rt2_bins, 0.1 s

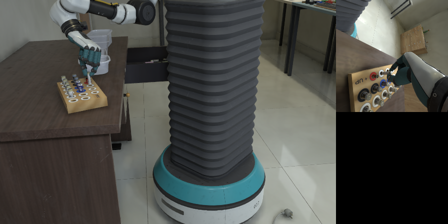R 539 -120 811, 31 13 -94, -40 92 0, 0, tips 15 36 124, 16 58 125, 6 44 67, -10 42 59, -21 41 53. Base. Camera 1106 797 1141, -65 -63 -42, -68 73 -3

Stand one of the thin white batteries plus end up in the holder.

0 128 128 127 128 128 128 255 128 128 128 128 128 128 128 128 128 128 128 128 128 128 128 128 128 128
